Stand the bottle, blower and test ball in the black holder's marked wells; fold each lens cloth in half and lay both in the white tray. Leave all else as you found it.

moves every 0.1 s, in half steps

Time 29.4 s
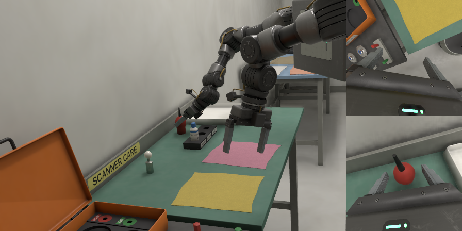C516 R492647731429564531540500592089e568554751 L538610519474597495587525542110e590519478

R484518507
hold
hold
hold
R500500500
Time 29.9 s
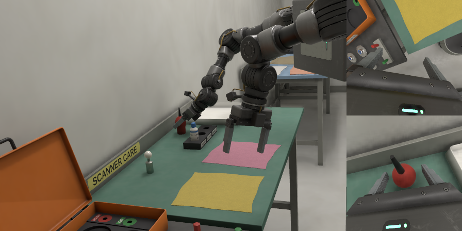C516 R490649732429564531540500592089e567555749 L538610519474597495587525542110e590519478

hold
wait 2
R500500500500498500460
R500500500500498500460
R502498500500500500460
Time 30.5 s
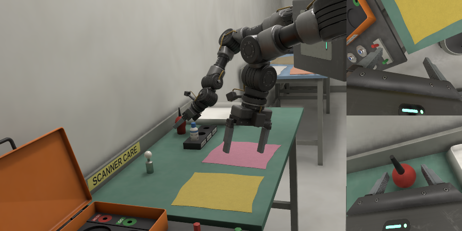C516 R490649731429564530539500592080e567555749 L538610519474597495587525542110e590519478

R502498500500500500460
R500500500500500500470
hold
hold
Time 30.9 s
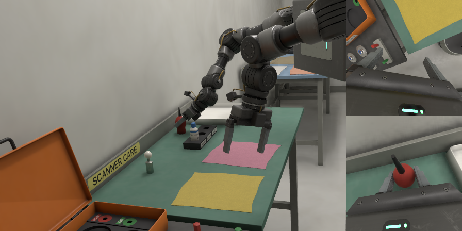C516 R490649731429564530539500592050e567555750 L538610519474597495587525542110e590519478

hold
hold
hold
R500492498500500500493
R503482495500498500504
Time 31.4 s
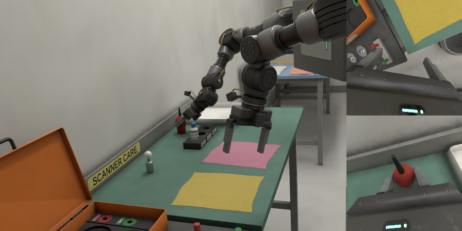C516 R490648731429564530539500592048e567555750 L538611519474597495587525542110e590519478

R509466486498494500500
R518454473500486498500
R530444455500478498500
R540442441500472498500e528464529
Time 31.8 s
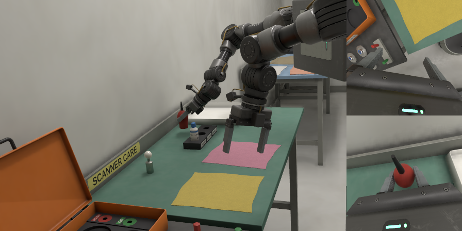C516 R495639725427565523529499596048e570550754 L538611519474597495587525542110e590519478

R546450432498468500500e531470527
R549460425500466500500e528480522
R554476422500466500500e527498518
R554490420500466502500e522516511
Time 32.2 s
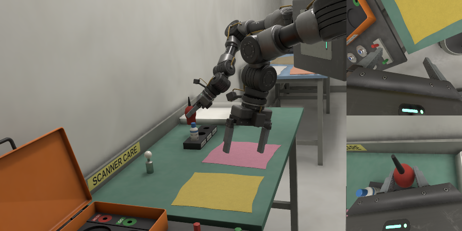C516 R505632710424565506507499600048e576546758 L538611519474597495587525542110e590519478

R552508423500468502500e514528503
R545520434500472502500
R531530452500480502500
R519532471500486502500
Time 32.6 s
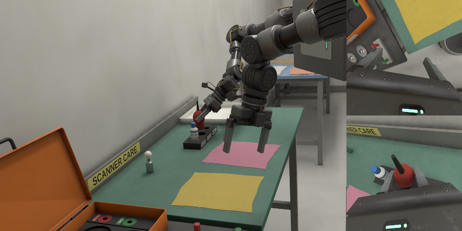C516 R512636699424564493491499600048e577552758 L538610519474597495587525542110e590519478

R509526488
R503518497
hold
hold
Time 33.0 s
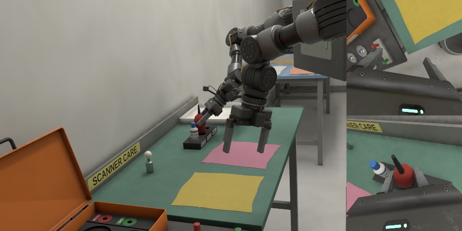C516 R513640698424564492489499599048e576555756 L538610519474597495587525542110e590519478

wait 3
R500502500
R500506498500500502500
R498510498
R500512500502498502500
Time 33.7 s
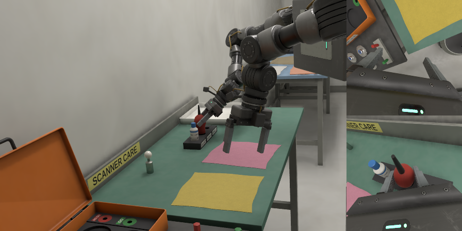C516 R513640698423563492489499599048e576556756 L538610519474597495587525542110e590519478

R500512500
R502512498
R500512498
R500512500
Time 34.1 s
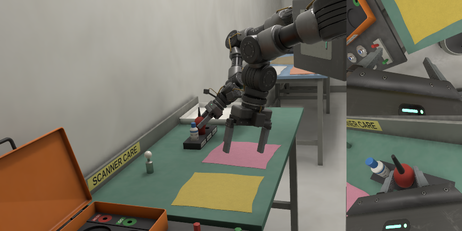C516 R513643698423563491488499599048e575558755 L538610519474597495587525542110e590519478

R500512500
R500512500
R500512500e506514499
R500512500
